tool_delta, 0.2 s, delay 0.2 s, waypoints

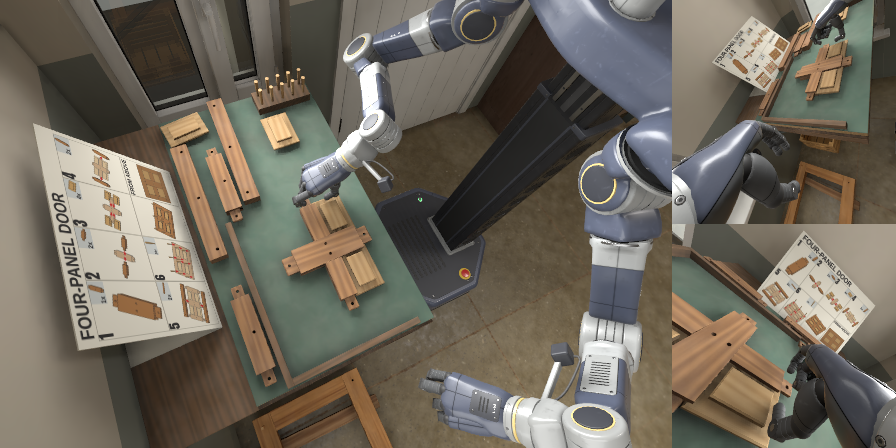R 11 778 385, -17 98 -8, -89 -19 -42, 29, tips 16 16 107, 16 77 107, 6 43 74, -10 40 66, -21 39 60. L 255 682 -23, 0 100 0, 94 0 -34, 46, tips 15 -16 124, 24 -77 125, 6 -77 125, -10 -40 66, -22 -39 60. Base. Camera 825, 7 92 39, 100 -8 0

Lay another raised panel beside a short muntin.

R499507475506500500501t500499499i500500500m500500500l500500500 L500500500501500500501t500500500i500500500m500500500r500500500l501500499 B500500500
